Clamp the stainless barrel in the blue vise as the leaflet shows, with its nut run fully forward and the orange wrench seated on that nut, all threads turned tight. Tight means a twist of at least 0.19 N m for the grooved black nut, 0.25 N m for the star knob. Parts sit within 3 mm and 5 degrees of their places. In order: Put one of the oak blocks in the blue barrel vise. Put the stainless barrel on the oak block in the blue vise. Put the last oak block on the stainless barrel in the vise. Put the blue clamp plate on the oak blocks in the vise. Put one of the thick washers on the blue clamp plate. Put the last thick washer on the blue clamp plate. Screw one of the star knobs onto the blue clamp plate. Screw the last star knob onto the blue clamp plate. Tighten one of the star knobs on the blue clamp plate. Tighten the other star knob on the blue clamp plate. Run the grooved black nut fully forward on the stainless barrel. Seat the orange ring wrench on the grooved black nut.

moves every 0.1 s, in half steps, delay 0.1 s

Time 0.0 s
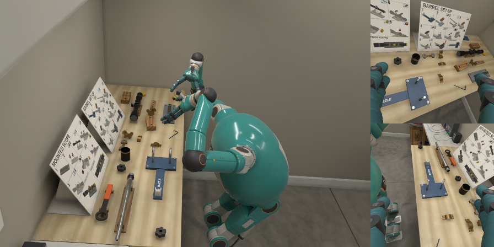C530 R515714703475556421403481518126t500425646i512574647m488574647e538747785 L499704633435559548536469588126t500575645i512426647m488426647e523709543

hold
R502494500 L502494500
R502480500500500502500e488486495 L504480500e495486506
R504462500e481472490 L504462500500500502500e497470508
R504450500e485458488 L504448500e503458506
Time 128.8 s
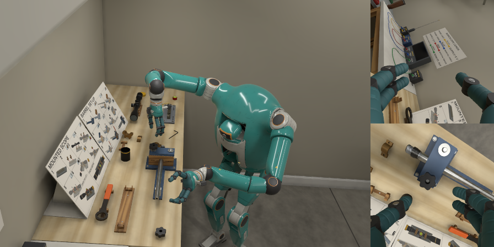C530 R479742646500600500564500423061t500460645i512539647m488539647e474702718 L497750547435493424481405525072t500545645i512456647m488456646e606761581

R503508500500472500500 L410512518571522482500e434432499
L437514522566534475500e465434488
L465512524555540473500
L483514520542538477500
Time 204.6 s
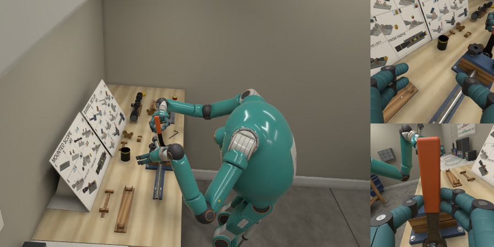C530 R483755671501513401402519501020t500481646i512518646m488518646e552765746 L475746597448557563577500563072t500545645i512456647m488456646e541776541

R497498490t500522490m500482492
R496500493499500496500
R493504498500500492500
R492502500500500492500
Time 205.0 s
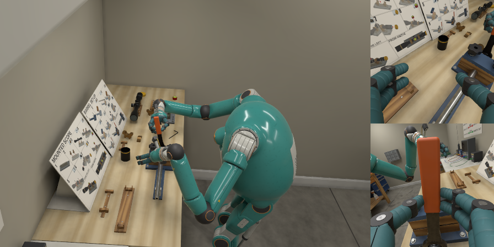C530 R482755669504511401402521498020t500481646i512518646m488518646e551764744 L475746597448557563577500563072t500545645i512456647m488456646e541776541

R491500498500500492500
R493500498500500492500
R495500497
R501498496501500502500
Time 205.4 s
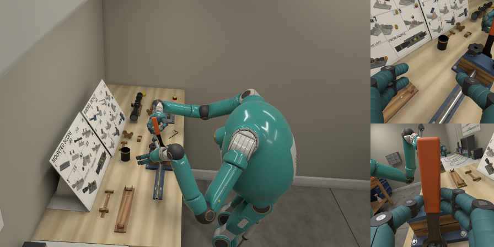C530 R480755669505511401404527498020t500481646i512518646m488518646e549763743 L475746597448557563577500564072t500545645i512456647m488456646e541776541

R507496494500500506500
hold
R501500498
hold
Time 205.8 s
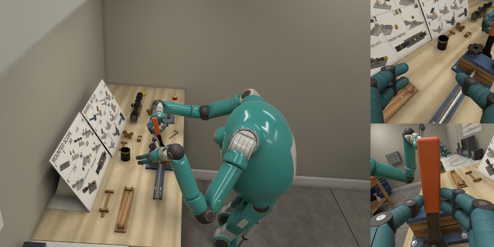C530 R481755668505511401403525498020t500481646i512518646m488518646e550764743 L475746597448557563577500563072t500545645i512456647m488456646e541776541

hold
hold
R502498499501500502500
R504498499501500504500
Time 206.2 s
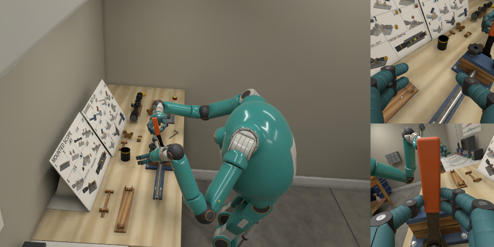C530 R481755668505511401403524498020t500481646i512518646m488518646e550764743 L475746597448557563577500563072t500545645i512456647m488456646e541776541

R506498498500500506500
hold
R500502500500500500500
R496504501501500496500
